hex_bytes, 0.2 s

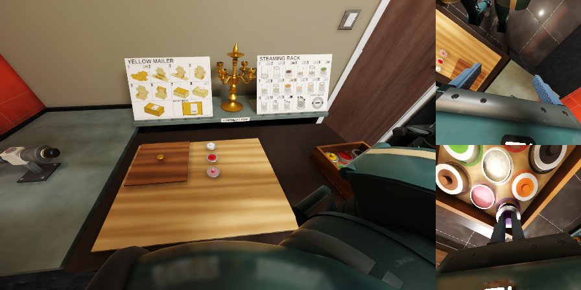R 620 405 302, 0 100 1, 59 0 81, 14. L -320 67 2, 0 100 0, -87 0 -50, 110. Base. Head -30 42. Camera 486, 0 67 74, 100 0 0

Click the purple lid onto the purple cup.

80680A84F800800800FFF800800800800800800000800800800800800
